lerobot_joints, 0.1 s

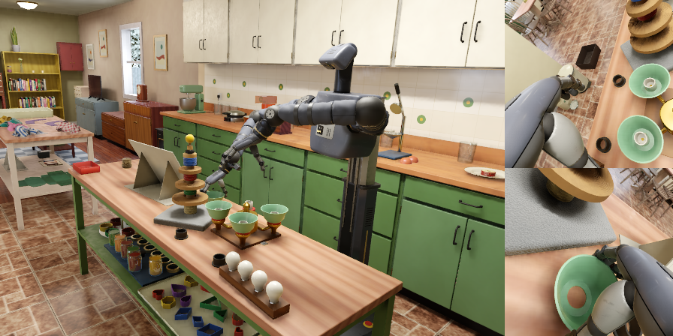R joints 57 66 -95 100 -153 36 -111, 510 -343 38, 0 0 -100, 100 2 0, 96, tips 15 -15 121, 21 111 121, 4 98 125, -13 99 121, -28 99 105. L joints 107 47 -108 104 83 -48 28, 573 142 317, 0 0 -100, -83 56 0, 96, tips 15 22 117, 21 -116 118, 4 -117 119, -12 -117 116, -28 -112 97. Torso joints 746. Base. Camera 1111 1329 663, -42 -87 -26, -90 43 3
{"right_j1.pos": 56.6, "right_j2.pos": 65.7, "right_j3.pos": -94.5, "right_j4.pos": 100.0, "right_j5.pos": -152.9, "right_j6.pos": 36.2, "right_j7.pos": -111.2, "right_grip.pos": 100, "right_thumb_x.pos": 15.1, "right_thumb_y.pos": -14.9, "right_thumb_z.pos": 121.0, "right_index_x.pos": 21.5, "right_index_y.pos": 111.2, "right_index_z.pos": 121.0, "right_middle_x.pos": 4.3, "right_middle_y.pos": 98.0, "right_middle_z.pos": 124.8, "right_ring_x.pos": -12.5, "right_ring_y.pos": 99.3, "right_ring_z.pos": 121.3, "right_little_x.pos": -27.5, "right_little_y.pos": 98.5, "right_little_z.pos": 105.4, "left_j1.pos": 106.7, "left_j2.pos": 46.9, "left_j3.pos": -107.5, "left_j4.pos": 104.2, "left_j5.pos": 83.0, "left_j6.pos": -48.4, "left_j7.pos": 28.4, "left_grip.pos": 100, "left_thumb_x.pos": 15.2, "left_thumb_y.pos": 22.3, "left_thumb_z.pos": 117.3, "left_index_x.pos": 20.9, "left_index_y.pos": -116.1, "left_index_z.pos": 117.8, "left_middle_x.pos": 3.9, "left_middle_y.pos": -116.6, "left_middle_z.pos": 119.4, "left_ring_x.pos": -12.2, "left_ring_y.pos": -116.9, "left_ring_z.pos": 115.7, "left_little_x.pos": -27.9, "left_little_y.pos": -111.7, "left_little_z.pos": 97.0, "t1.pos": 746.3, "forward.pos": 0.0, "left.pos": 0.0, "turn_left.pos": 0.0}

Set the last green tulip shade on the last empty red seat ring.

{"right_j1.pos": 58.0, "right_j2.pos": 66.9, "right_j3.pos": -94.3, "right_j4.pos": 102.6, "right_j5.pos": -151.3, "right_j6.pos": 37.9, "right_j7.pos": -112.4, "right_grip.pos": 93, "right_thumb_x.pos": 14.6, "right_thumb_y.pos": -12.4, "right_thumb_z.pos": 122.2, "right_index_x.pos": 21.3, "right_index_y.pos": 111.0, "right_index_z.pos": 120.8, "right_middle_x.pos": 4.3, "right_middle_y.pos": 94.1, "right_middle_z.pos": 125.2, "right_ring_x.pos": -12.6, "right_ring_y.pos": 98.8, "right_ring_z.pos": 121.4, "right_little_x.pos": -27.7, "right_little_y.pos": 100.2, "right_little_z.pos": 105.0, "left_j1.pos": 106.7, "left_j2.pos": 47.0, "left_j3.pos": -107.5, "left_j4.pos": 104.3, "left_j5.pos": 83.0, "left_j6.pos": -48.4, "left_j7.pos": 28.4, "left_grip.pos": 100, "left_thumb_x.pos": 15.9, "left_thumb_y.pos": 22.3, "left_thumb_z.pos": 116.9, "left_index_x.pos": 20.9, "left_index_y.pos": -116.5, "left_index_z.pos": 118.0, "left_middle_x.pos": 3.9, "left_middle_y.pos": -116.6, "left_middle_z.pos": 119.3, "left_ring_x.pos": -12.2, "left_ring_y.pos": -116.9, "left_ring_z.pos": 115.7, "left_little_x.pos": -28.4, "left_little_y.pos": -113.3, "left_little_z.pos": 95.2, "t1.pos": 746.4, "forward.pos": 0.0, "left.pos": 0.0, "turn_left.pos": 0.0}
